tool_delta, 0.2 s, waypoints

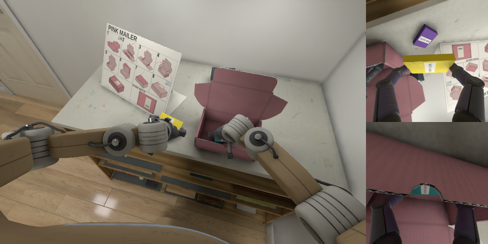R 161 633 400, 2 88 47, -100 0 5, 68, tips 0 -48 146, 0 36 147. L -47 535 387, 11 73 67, -90 -22 38, 83, tips 0 55 146, 0 -45 146. Base. Head 16 53. Camera 652, 0 80 60, 100 0 0

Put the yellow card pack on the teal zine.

R500500500500500500502t500498500i500502500 L500500500500500500485t500480500i500528496 B500500500 E499500
